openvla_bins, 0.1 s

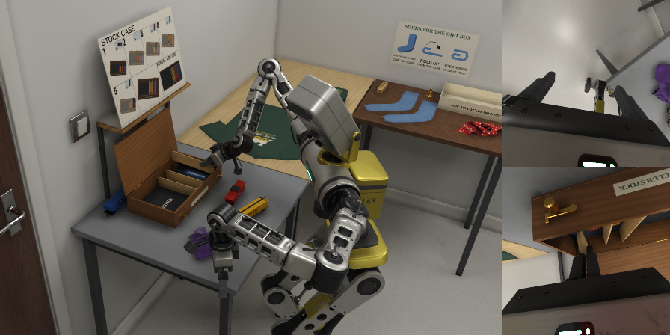R -181 -16 2020, -72 34 60, -42 48 -77, 4. L -84 300 1428, -6 83 55, -15 -55 82, 110. Base. Camera 1199, 6 -83 -55

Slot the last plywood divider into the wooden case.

127 132 131 127 129 126 0 128 128 128 128 128 128 255 128 128 128
